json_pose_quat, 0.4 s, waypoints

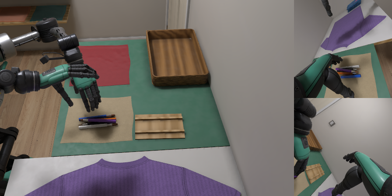R 562 -125 280, 65 2 -76, 66 48 58, 96, tips 15 -12 123, 21 106 124, 4 106 125, -13 107 122, -28 104 102. L 528 14 106, -1 0 -100, -50 86 0, 96, tips 15 12 123, 21 -106 124, 4 -106 125, -12 -107 122, -28 -104 102. Base. Camera 734 -894 937, 3 74 -68, 100 -5 0
{"right": {"position": [0.562, -0.125, 0.280], "rotation": [0.293, 0.473, 0.810, 0.185], "gripper": 0.096, "thumb": [0.015, -0.012, 0.123], "index": [0.021, 0.106, 0.124], "middle": [0.004, 0.106, 0.125], "ring": [-0.013, 0.107, 0.122], "little": [-0.028, 0.104, 0.102]}, "left": {"position": [0.528, 0.014, 0.106], "rotation": [0.006, 0.261, -0.965, 0.000], "gripper": 0.096, "thumb": [0.015, 0.012, 0.123], "index": [0.021, -0.106, 0.124], "middle": [0.004, -0.106, 0.125], "ring": [-0.012, -0.107, 0.122], "little": [-0.028, -0.104, 0.102]}, "base": [0.000, 0.000, 0.000]}

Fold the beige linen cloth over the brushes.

{"right": {"position": [0.523, -0.151, 0.236], "rotation": [0.113, 0.624, 0.767, 0.096]}, "left": {"thumb": [0.016, 0.012, 0.123], "ring": [-0.012, -0.106, 0.122]}, "base": [0.001, 0.000, 0.000]}
